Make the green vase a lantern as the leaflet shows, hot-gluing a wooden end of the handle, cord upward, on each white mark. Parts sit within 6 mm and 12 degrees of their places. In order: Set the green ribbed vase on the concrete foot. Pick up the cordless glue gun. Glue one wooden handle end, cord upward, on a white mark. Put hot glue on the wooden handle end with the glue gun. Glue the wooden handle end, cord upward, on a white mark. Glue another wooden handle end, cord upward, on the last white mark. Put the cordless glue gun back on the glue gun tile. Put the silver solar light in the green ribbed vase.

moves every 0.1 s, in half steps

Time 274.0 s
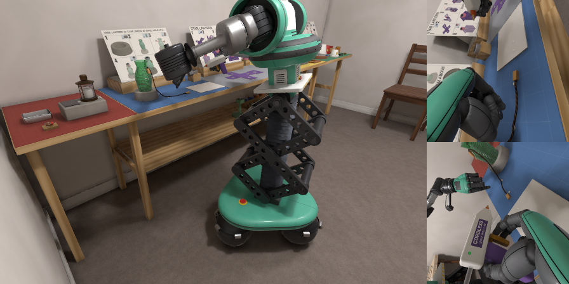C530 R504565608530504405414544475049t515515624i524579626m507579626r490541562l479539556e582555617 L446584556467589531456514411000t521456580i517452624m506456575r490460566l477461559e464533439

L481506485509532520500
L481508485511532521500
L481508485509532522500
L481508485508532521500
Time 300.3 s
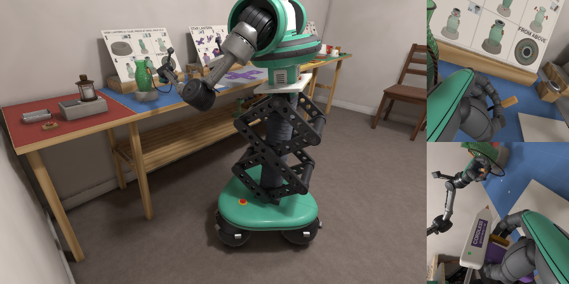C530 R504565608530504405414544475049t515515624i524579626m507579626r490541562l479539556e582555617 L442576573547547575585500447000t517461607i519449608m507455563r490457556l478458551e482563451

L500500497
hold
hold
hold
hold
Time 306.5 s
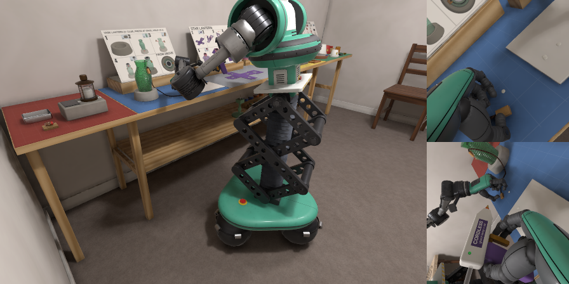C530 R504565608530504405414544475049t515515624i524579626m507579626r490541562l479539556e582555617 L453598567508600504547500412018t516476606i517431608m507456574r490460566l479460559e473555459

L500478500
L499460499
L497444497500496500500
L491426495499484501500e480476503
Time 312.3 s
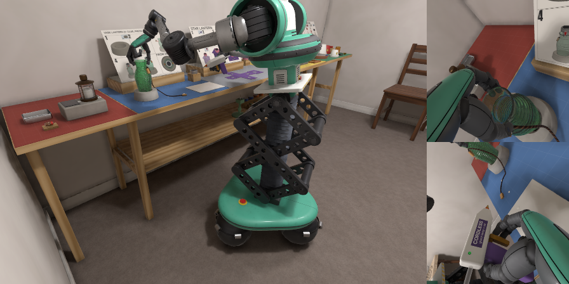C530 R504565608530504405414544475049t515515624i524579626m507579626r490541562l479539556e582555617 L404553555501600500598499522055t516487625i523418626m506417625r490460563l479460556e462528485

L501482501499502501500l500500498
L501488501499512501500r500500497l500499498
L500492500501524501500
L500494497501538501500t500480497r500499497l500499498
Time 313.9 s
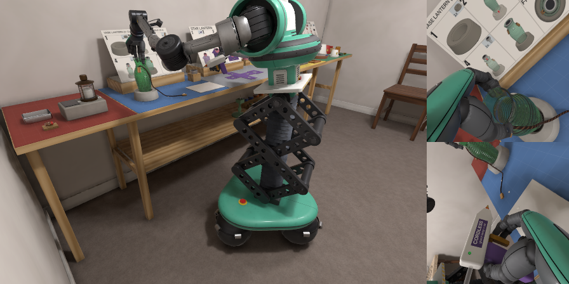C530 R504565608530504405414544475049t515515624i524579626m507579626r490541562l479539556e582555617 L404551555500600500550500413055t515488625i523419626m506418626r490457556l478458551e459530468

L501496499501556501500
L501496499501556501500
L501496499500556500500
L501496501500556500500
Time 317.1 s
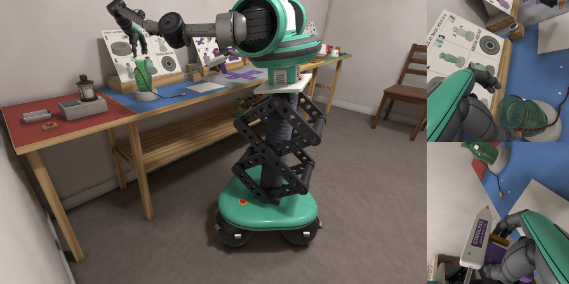C530 R504565608530504405414544475049t515515624i524579626m507579626r490541562l479539556e582555617 L404542555500600500477500403073t515497625i524409626m507409626r490460565l479462558e460513485

Lt500501500i499498500m499506498
Lt500506500i496493500m498523490l500499501
Lt500511499i494488499m499543469
Lt500513498i493488498m500540455
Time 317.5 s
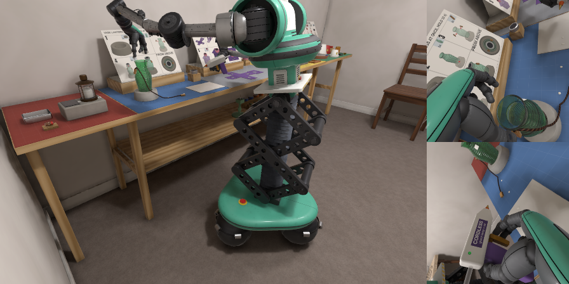C530 R504565608530504405414544475049t515515624i524579626m507579626r490541562l479539556e582555617 L404542555500600500477500403068t515505624i519400625m505443606r490460566l479461559e460513485

Li495492498
Lt500506499
Lm501502493
Lm501500495
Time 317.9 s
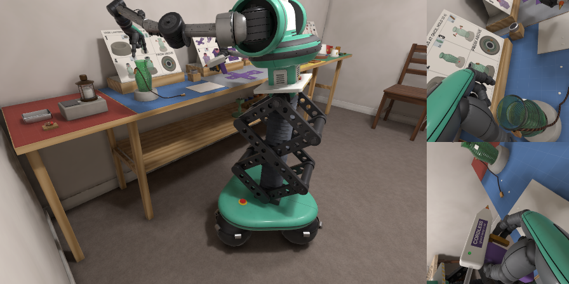C530 R504565608530504405414544475049t515515624i524579626m507579626r490541562l479539556e582555617 L404542555500600500477500403072t515513623i515394624m506457577r490460566l479461559e460513485

hold
hold
hold
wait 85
L517502502500492500500t500498501i500506502
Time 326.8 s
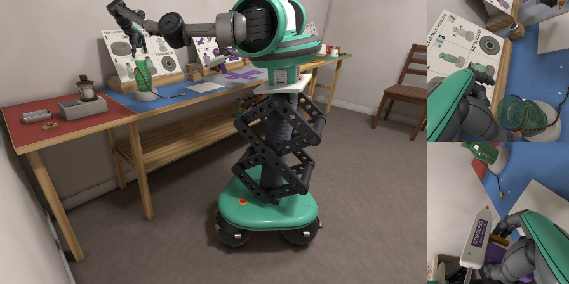C530 R504565608530504405414544475049t515515624i524579626m507579626r490541562l479539556e582555617 L404542555500600500478500403072t515513623i515394624m506457574r490460566l479461559e460513485

L537506505499484501500t500493502i500513502e493550446
L557510507499476501500t500488502i500517498
L571510509500470500500t500487501i500513495
L580514512501468499500t501490500i500510488
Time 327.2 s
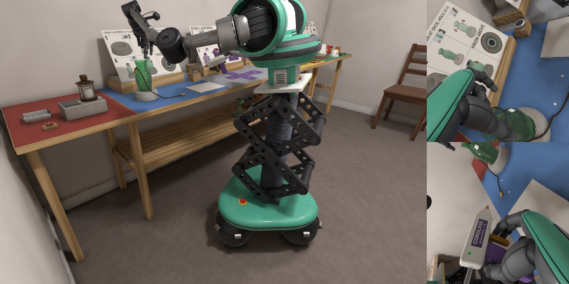C530 R504565608530504405414544475049t515515624i524579626m507579626r490541562l479539556e582555617 L416544557499600499496499400050t515500626i515413621m506457574r490460566l479461559e459525473

L583512514501468499500i501511485
L583518514501466499500t500498497i501511488
L578528513501466499500t500494493i501510494
L567550511500472500500t500489485i501509498
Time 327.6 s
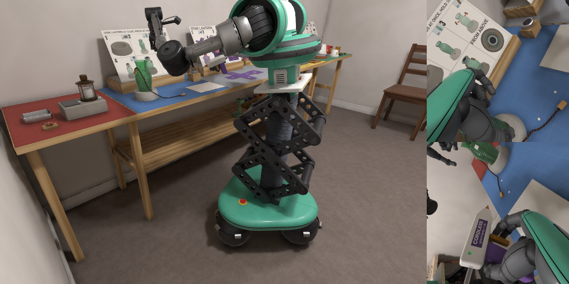C530 R504565608530504405414544475049t515515624i524579626m507579626r490541562l479539556e582555617 L432549560499600500520500402036t516493621i516427608m506457574r490460566l479461559e461534464

L555570508500478500500t501489484i501505500
L548584507499480499500t500490488i500504500
L543588507500482497500t501491494
L543588507501482499500t501492499i500501500
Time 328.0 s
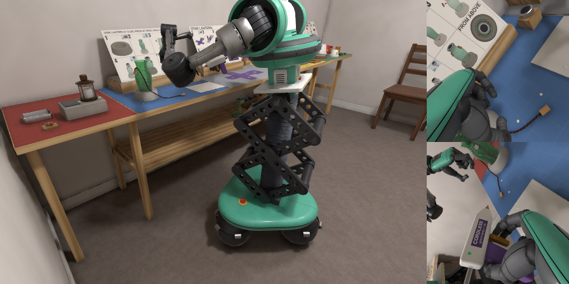C530 R504565608530504405414544475049t515515624i524579626m507579626r490541562l479539556e582555617 L442567561500600500533500406020t516480607i517432608m506457574r490460566l479461559e465543460

L543588507500482500500t500499499i501503498e522536485
L541584506500484500500t500502500i500500499
L537578505500484500500t500497500
L531564505500488500500t500497499i500502500
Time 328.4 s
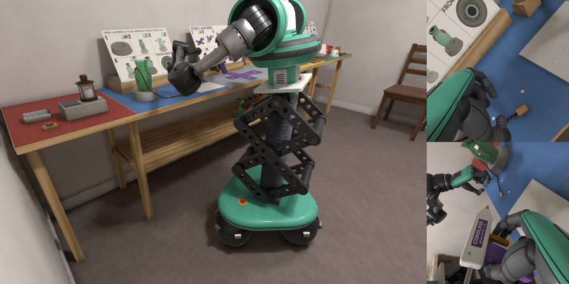C530 R504565608530504405414544475049t515515624i524579626m507579626r490541562l479539556e582555617 L450584562500600500545500411018t517477607i517432607m507457574r490460566l479461559e470551457

L523546505500490500500t500499500i500499501
L511522502t500499499i500501500
Lt501498501i500498501
hold
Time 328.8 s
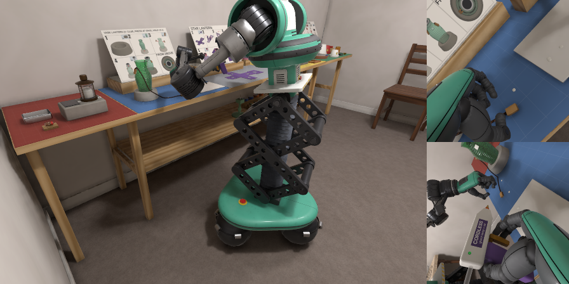C530 R504565608530504405414544475049t515515624i524579626m507579626r490541562l479539556e582555617 L452588563500600500547500412016t517475606i517433608m507457574r490460566l479461559e472554458

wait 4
R500500500 L501500499
hold
hold
hold
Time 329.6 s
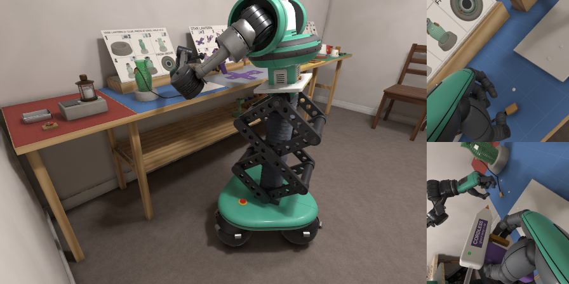C530 R504565608530504405414544475049t515515624i524579626m507579626r490541562l479539556e582555617 L452588563500600500547500412015t517474607i517432608m507457574r490460566l479461559e472554457

L500522503
L502544504500500503500
L502554504
L500548503
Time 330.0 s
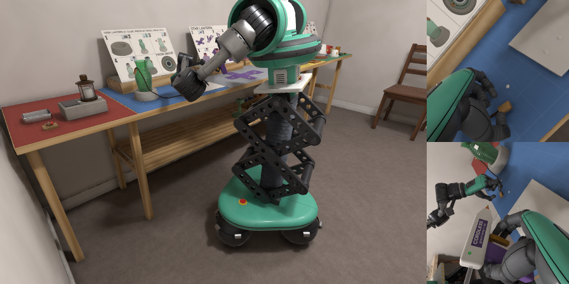C530 R504565608530504405414544475049t515515624i524579626m507579626r490541562l479539556e582555617 L452596563499600500547500412015t517474607i517432608m507457574r490460566l479461559e474556458

L501538501
L503528500
hold
L500504500
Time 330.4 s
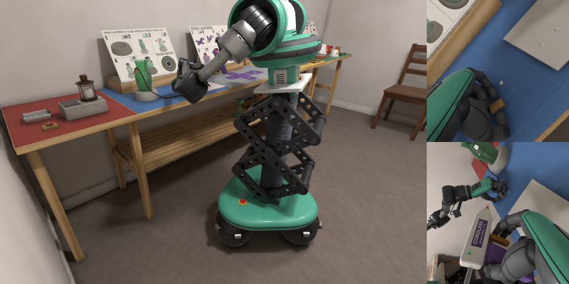C530 R504565608530504405414544475049t515515624i524579626m507579626r490541562l479539556e582555617 L453601564499600500547500412015t517474607i518432608m507457574r490460566l479461559e475558458

Lt500500499
hold
Lt500497500i500503500
Lt500495500i500505500
hold
Li500505500
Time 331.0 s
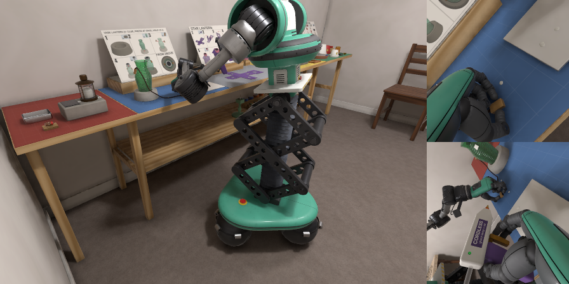C530 R504565608530504405414544475049t515515624i524579626m507579626r490541562l479539556e582555617 L453601564499600500547500412008t518470606i518436607m507457574r490460566l479461559e475558458

Li500505500
Lt500499500
Lt500498500i500504500
Lt500497500i500504500
Lt500500499i500501500
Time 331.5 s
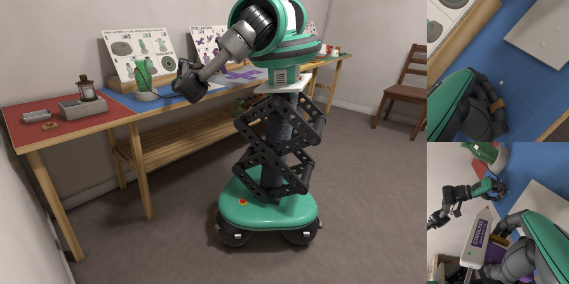C530 R504565608530504405414544475049t515515624i524579626m507579626r490541562l479539556e582555617 L453601564499600500547500412004t517468607i518441608m507457574r490460566l479461559e475558458

Lt500498498i500502498m500500498r500500498l500500499
Lt501497498i501503498m500500497r500500497l501500497
Lm500500497
Lt501496499i501504499m500500497r500500497
